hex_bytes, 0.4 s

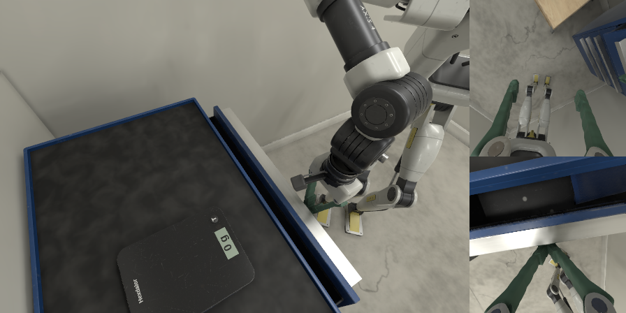R 225 552 265, -3 100 -1, -48 -1 88, 0. L 584 337 169, 2 100 8, -96 0 27, 124. Camera 668, 5 80 60, 100 -6 0

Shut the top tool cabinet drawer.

A4080281C7F48617ECFFF8017FF800800800800000
